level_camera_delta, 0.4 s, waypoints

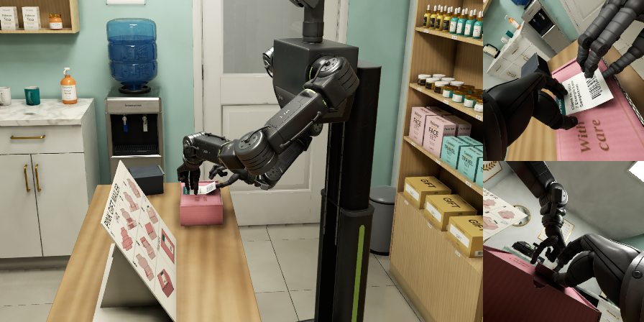R -83 664 1743, -84 45 -31, -46 -89 -2, 24, tips 12 20 105, 19 57 106, 5 57 105, -9 34 55, -18 33 50. L -156 682 1710, 3 100 -8, 40 -8 -91, 45, tips 13 -11 105, 20 -68 106, 5 -68 105, -8 -34 55, -18 -33 50. Base. Camera 768, 0 32 95, 100 -1 0

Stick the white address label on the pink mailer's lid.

R504499501500500500496t501503500i500500500m500500500r500500499l500500499 L501506498498500499504t500500500i500499500m499492502r499500500l500501500 B500500500
